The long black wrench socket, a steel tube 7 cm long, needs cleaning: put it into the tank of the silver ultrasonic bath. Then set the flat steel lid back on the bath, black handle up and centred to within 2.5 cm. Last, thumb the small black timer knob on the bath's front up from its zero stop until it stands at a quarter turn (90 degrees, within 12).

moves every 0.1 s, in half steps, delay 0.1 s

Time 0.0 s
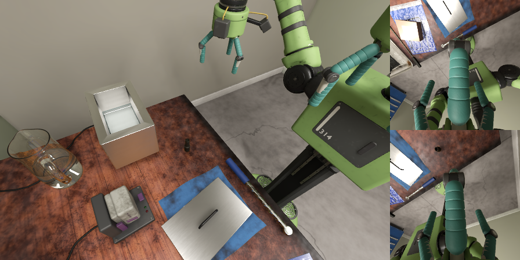C552 R525574370500600500447500585102e569533421 L561543296500600500447500585102e620517272

hold
R500496500 L500496500
R500482500e500482500 L500482500e500482500
R500464500e500464500 L500464500e500464500
R500448500e500450500 L500448500e499450502
R500440500e501446498 L502440500e495450505
R500442500e501448498 L500442500e497452505
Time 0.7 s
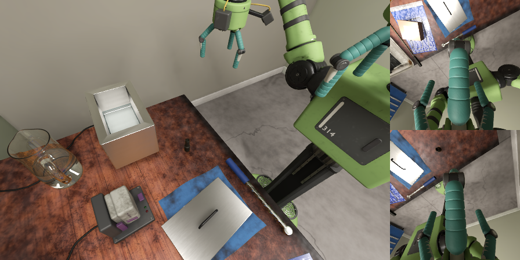C552 R525568370500600500447500585102e569527421 L561538296500600500447500585102e619512273

R500448500e502450500 L500448500e498452500
R500454500e500452500 L500454500e500452498
R500458500e500454502 L500458500e501452498
R500468500e499460504 L500468500e505452495
hold
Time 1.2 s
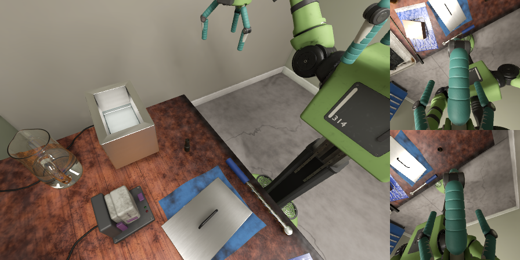C552 R525556370500600500447500585102e570516421 L561525296500600500447500585102e619501273

hold
R500500500
hold
hold
hold
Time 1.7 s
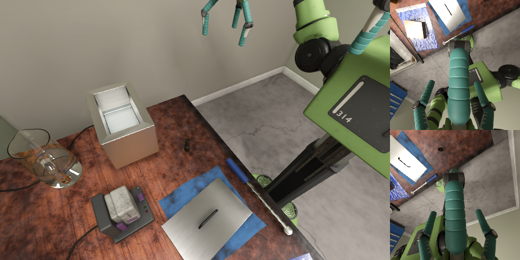C552 R525554370500600500447500585102e570513421 L561523296500600500447500585102e620497272

hold
R497502505
R491510513498502500500
R481520523
R472530536496504499500
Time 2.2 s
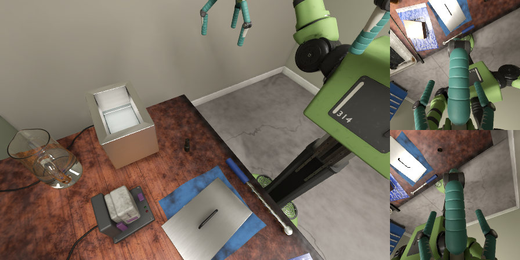C552 R524555371500600500448500585102e569513422 L561523296500600500447500585102e620497272

R466542545494504499500
R459558551491504498500e477566543
R457574552493502498500e470580544
R454590548495500497500e464590540
R454604540495498497500e463598534
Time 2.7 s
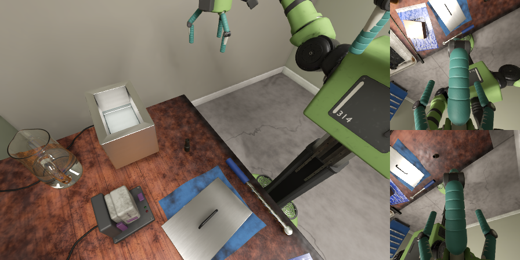C552 R515567382501600494450506586102e565526430 L561523296500600500447500585102e620497272

R455618525497494495500e457610525
R459628510497490495500e454616515
R463636491499486496500e449616500
R468636471501480498500e448614488
R474632451503476497500e444614474
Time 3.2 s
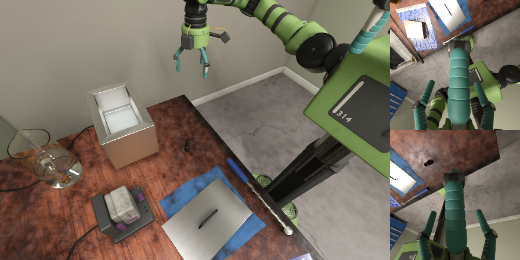C552 R506596385506599491444511582102e555551436 L561523296500600500447500585102e620497272

R480624435504472499500e443608460
R485612421504470501500e446598449
R488598410503466505500e451584444
R494582407504466507500e454572437
R499568410504468509500e460560438
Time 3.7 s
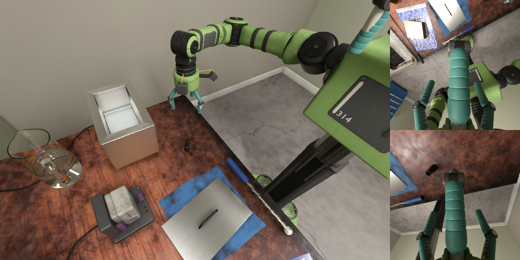C552 R501622369507600496426508567102e543575426 L561523296500600500447500585102e620497272

R502554415504470509500e467548442
R502542425502474510500e473536447
R503530437502478508500e479528456
R501520452501484506500e483518465
R501510471501490504500e490512478
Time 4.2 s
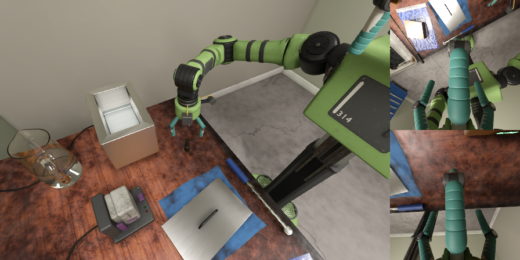C552 R502634350501600500413501548102e534587411 L561523296500600500447500585102e620497272

R501504485
hold
hold
hold
hold
R500518500500500500460
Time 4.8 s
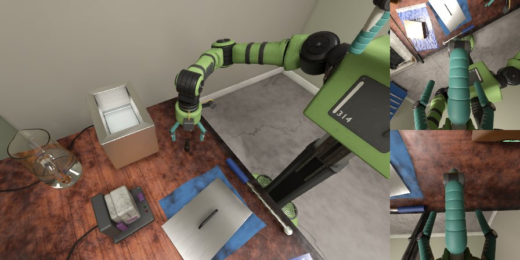C552 R502634348500600500412500547102e533588409 L561523296500600500447500585102e620497272

R500536500500500500460
R500558500500500500460
R498566500499500502463
R498562500
R498548500
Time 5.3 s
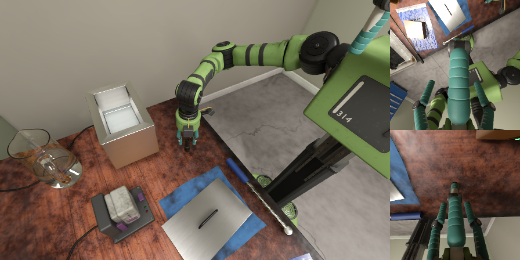C552 R502645348500600500412500547045e535591410 L561523296500600500447500585102e620497272

R500528500500500500500
R502514500
hold
hold
hold
R500500500500500500460
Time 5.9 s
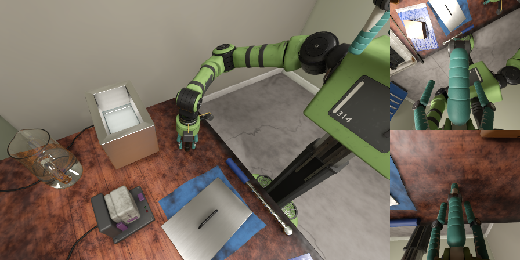C552 R502650348500600500412500547046e536593410 L561523296500600500447500585102e620497272

R500500500500500500460
R500500500500500500460
R500500500500500500477
hold
hold
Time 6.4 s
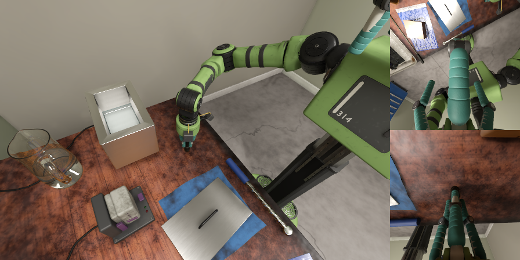C552 R502650348500600500412500547017e536593410 L561523296500600500447500585102e620497272

R498488500
R498470500
R496442501
R494412501501500504500
R488388501499500506500
R484376502499500506500
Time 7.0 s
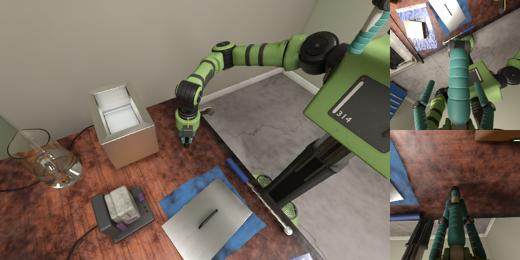C552 R501641349499600500412499547017e534590410 L561523296500600500447500585102e620497272

R484372502501500506500e477448489
R482372500501500506500e477438491
R478374501502500508500e477426489
R467376502499500506500e477422483
R446392505500500508500e481424482
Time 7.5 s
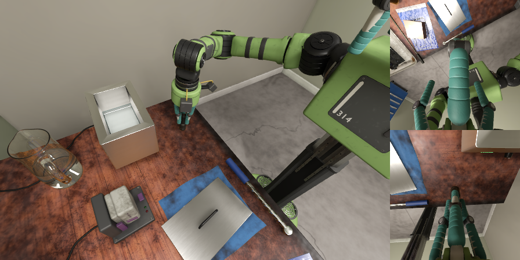C552 R497612349493600500412494547017e530577408 L561523296500600500447500585102e620497272

R417416506500500508500e481432474
R390448506500500510500e480446462 Le501498498
R374474508500500510500e477466448
R368494507500500510500e477478440
R368506507500500510500
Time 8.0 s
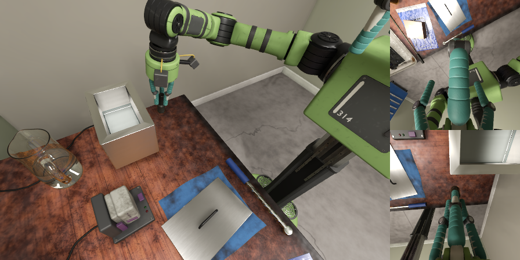C552 R478594350488599500412489547017e525563401 L561523296500600500447500585102e620497272

R382522506
R405544507502500508500
R433568504
R455586503
R471594501
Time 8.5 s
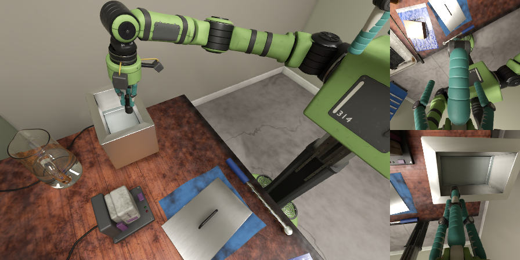C552 R453601352484599501413485547017e521562386 L561523296500600500447500585102e620496272

R480598501
R484596502
R485594499
R487584499
R489566498
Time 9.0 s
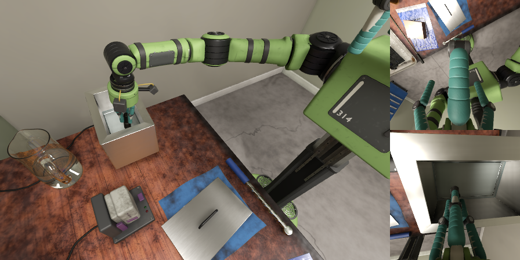C552 R447625352483599501413484547017e521573381 L561523296500600500447500585102e620497272

R492542500
R496520501
R498508500
hold
hold
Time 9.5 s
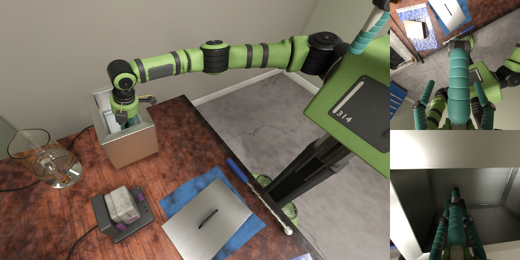C552 R446632353483598501413484547017e521575378 L561523296500600500447500585102e620497272

hold
hold
R502504500
R502508501
R500512502
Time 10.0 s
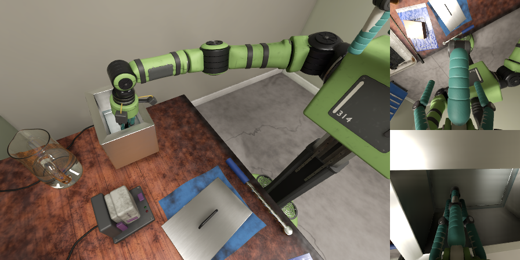C552 R446632352483598501413484547017e521575378 L561523296500600500447500585102e620497272

R500512500
R500514498
R500514500
R500500500
hold
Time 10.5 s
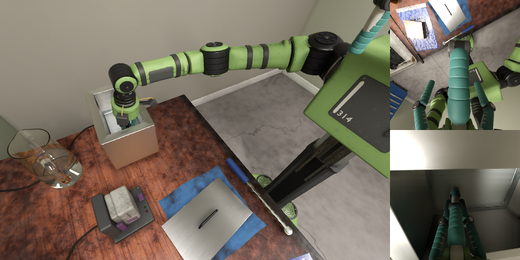C552 R446635352482598501413484547017e521576378 L562523296500600500447500585102e620496272

hold
hold
hold
hold
R500500500500500500517
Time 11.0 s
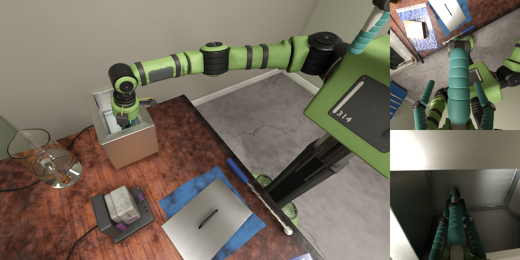C552 R446635353483598501413484547017e521576378 L561523296500600500447500585102e620497272

hold
hold
hold
hold
R500486500
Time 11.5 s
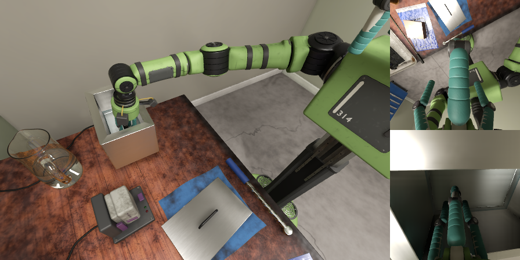C552 R446635353483598501413484547034e521576378 L561523296500600500447500585102e620497272

R500468500
R500438502
R502412501
R505390497500498500500
R512382491
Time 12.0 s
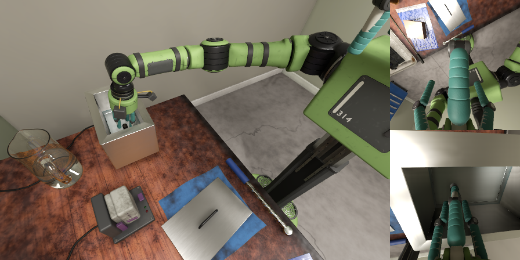C552 R446625353482598501413484547034e520572379 L561523296500600500447500585102e620497272

R522404480498486500500
R534438469496474499500
R544472461495462497500
R551492457495458497500
R554502452495456497500e505508530
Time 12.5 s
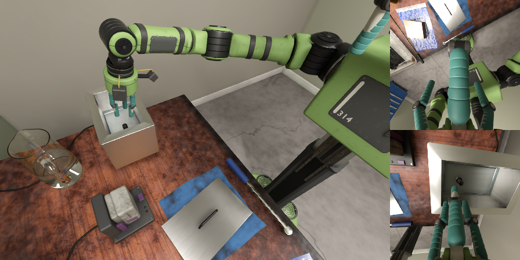C552 R452606347483598497407485534034e520566383 L561523296500600500447500585102e620497272

R556506451495456497500
R555504447495458497500
R556504449495458497500
R558504449493458498500
R556506449494456499500
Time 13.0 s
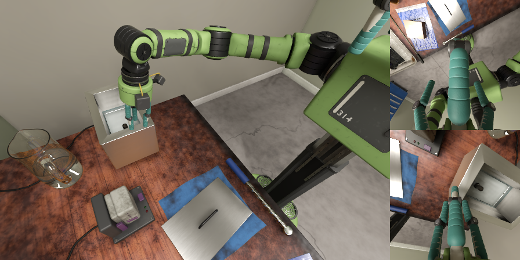C552 R464607336487598488401487501034e521568388 L561523296500600500447500585102e620496272

R556506449494458499500
R556506449495458497500
R556504449495458497500
R556504449495456497500
R556504449495456497500
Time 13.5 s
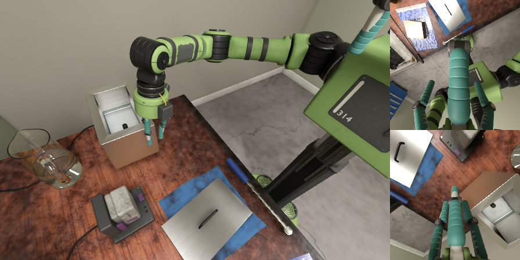C552 R479608323494598480407487465034e522572388 L561523296500600500447500585102e620496272

R558502449495458497500
R558504451496458499500
R556504451494458499500
R556504451493458498500e497504480
R556504451495458497500
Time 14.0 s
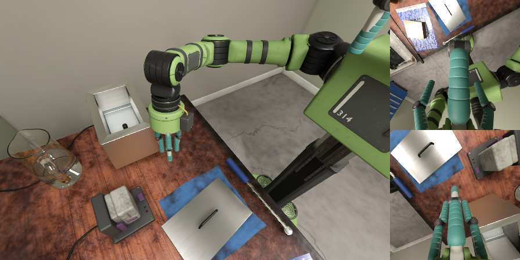C552 R490609312502597476422486439034e521573385 L561523296500600500447500585102e620496272

R554506452495458497500
R552510452496456499500
R549516457495458497500
R548522460496458499500
R547536458496462499500
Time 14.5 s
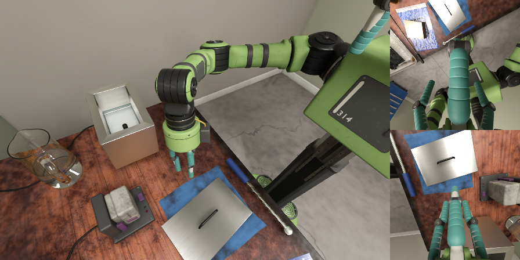C552 R503610301512596475447485417034e521575378 L561523296500600500447500585102e620496272

R552554450496468499500
R549578449498480499500
R544596452
R534606461
R527606467e514544482
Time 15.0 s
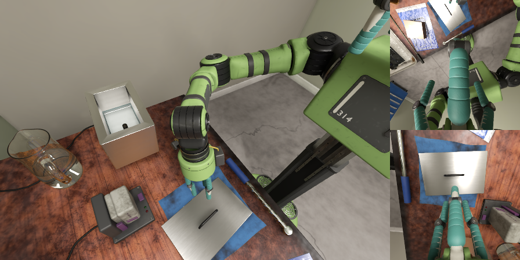C552 R514624290519595476466483407034e522583370 L561523296500600500447500585102e620496272

R519588477
R513562485
R506536492
R503518495498500500500
hold
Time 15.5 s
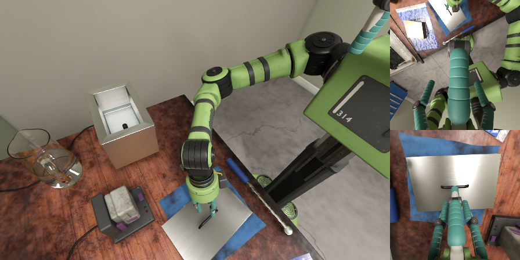C552 R518643285519595476466483407034e525591367 L561523296500600500447500585102e620497272

hold
hold
R501514496
R504532491
R507548488
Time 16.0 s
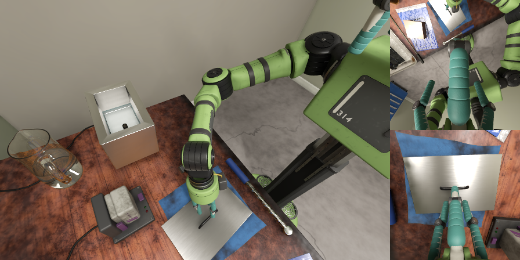C552 R518645284519595475466482408034e525591367 L561523296500600500447500585102e620497272

R509552486
R507548486
R505540488
R502524493
R503514497
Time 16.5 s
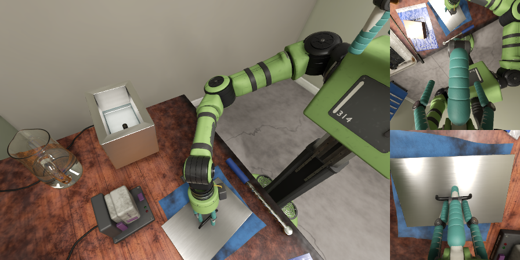C552 R520656282519595475466483407034e527596363 L561523296500600500447500585102e620497272

hold
hold
hold
R500500500500500500466
hold
hold
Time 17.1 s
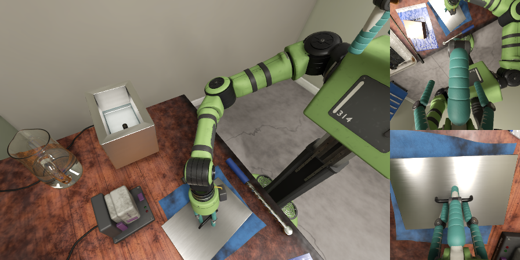C552 R520657281519595475466483407027e528597363 L561523296500600500447500585102e620497272

hold
hold
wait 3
R498496500
R499480502
R497460503500502500500
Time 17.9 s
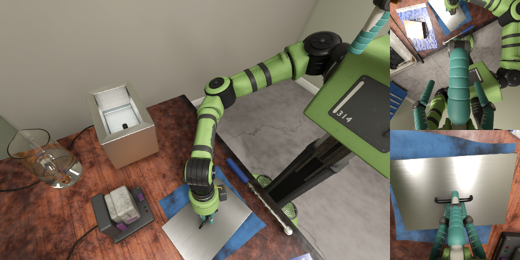C552 R520656281519595475466483407013e528597363 L561523296500600500447500585102e620497272

R488430511500512500500
R479408522500522500500
R467392533500532500500
R462390540500538498500e480452544
R457392543500542498500e483450547
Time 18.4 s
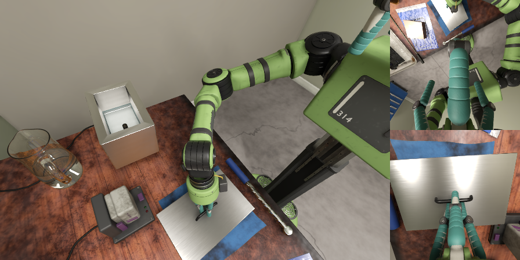C552 R517641285515595473455482412013e525591368 L561523296500600500447500585102e620497272

R455394544500544500500e484446545
R457396543500544500500
R455398544500544500500
R452408549500542500500
R445418554500542500500
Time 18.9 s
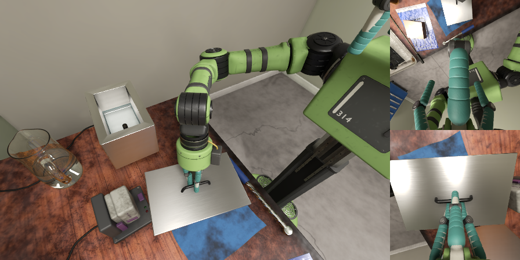C552 R507616295505595469428482433013e521579378 L561523296500600500447500585102e620497272

R438436560500544500500
R432448566500544500500
R427466571500544500500
R422480579500544500500
R417492582500544500500
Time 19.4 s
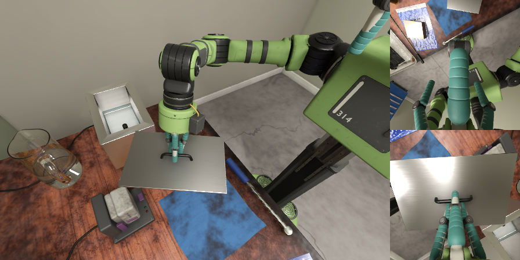C552 R492602309494595469409482462013e521572387 L561523296500600500447500585102e620497272

R414498585500544500500
R412500587500542500500
R412502587500542500500
R412502587500544500500e508488525
R412502587500544502500
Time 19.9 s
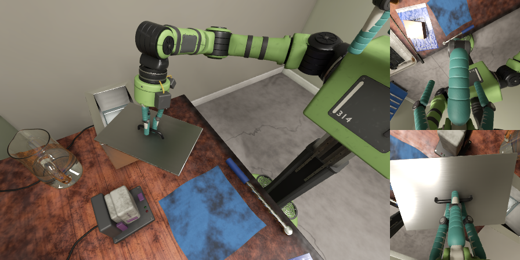C552 R472601329485595472402483495013e523571395 L561523296500600500447500585102e620497272

R413502589500544502500
R415500589500544502500
R414500587500544500500
R416502584500544500500
R420514577500540500500
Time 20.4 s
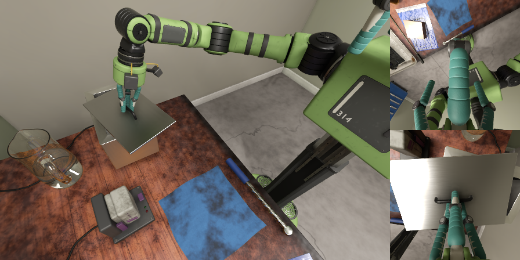C552 R450602352476595480407483533013e523567394 L561523296500600500447500585102e620497272

R432526566500536502500
R457534541
R478534520500510502500
R493526504500502502500
R500514500
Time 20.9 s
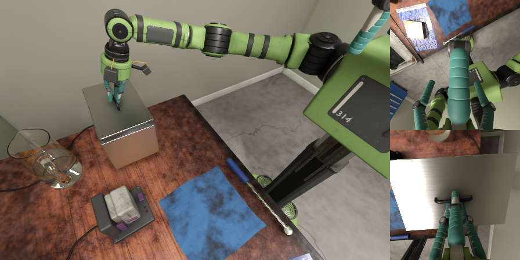C552 R439608363472595485416483551013e521567389 L561523296500600500447500585102e620497272

hold
hold
R500498500
hold
hold
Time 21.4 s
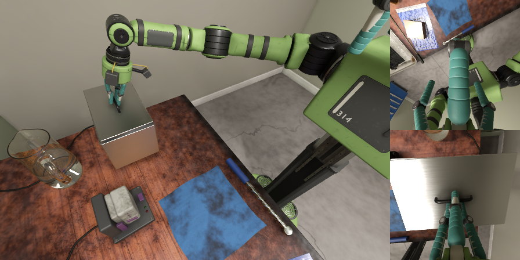C552 R439610363472595486416483551013e521568389 L561523296500600500447500585102e620497272

hold
R502502500
R502506500
R502510500
R500510500
R500510500
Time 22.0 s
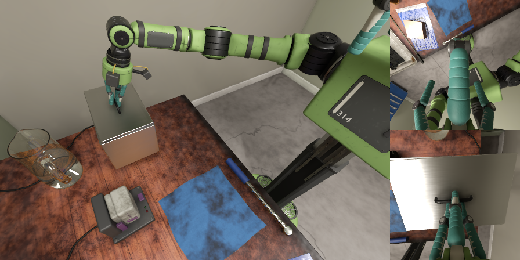C552 R439611363472595486416483551013e522569389 L561523296500600500447500585102e620497272

R500510500
R502512500
R500516500
R500500500
hold
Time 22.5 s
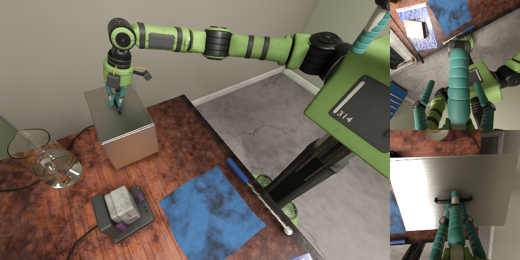C552 R439612363471595485416482551013e522569389 L562523296500600500447500585102e620497272

hold
hold
hold
hold
R502500500500500500527
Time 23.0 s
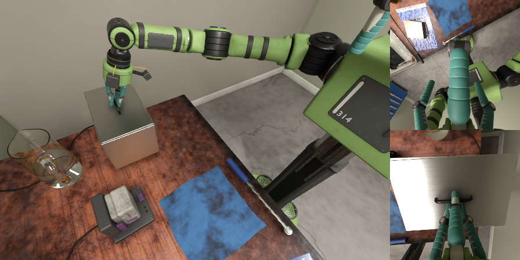C552 R439612363471595486416482551013e522569389 L561523296500600500447500585102e620497272

hold
R500500500
hold
R502494501
R507480504
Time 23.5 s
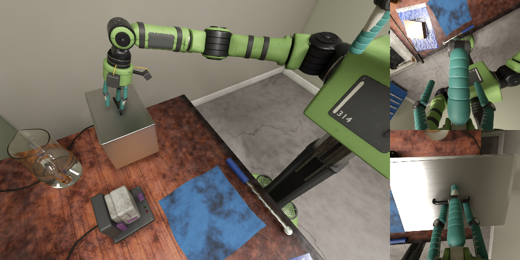C552 R439612363471595486416482551040e522569390 L561523296500600500447500585102e620497272

R518458514
R535442526501500498500
R554448544
R571474563501500496500
R582502577501500494500
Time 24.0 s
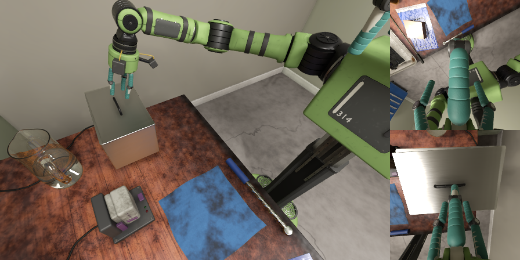C552 R446602369472595486416482551040e524568398 L561523296500600500447500585102e620497272

R586518584500500492500
R583532579
R575552572
R556576552495500503500
R528598532489500513500
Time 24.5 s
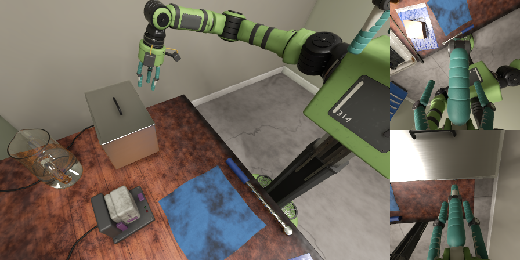C552 R464609386475596487415485551040e538569422 L561523296500600500447500585102e620497272

R504610509485500522500
R489616497485500524500
R483608490487500522500
R481594490490500517500
R483580490
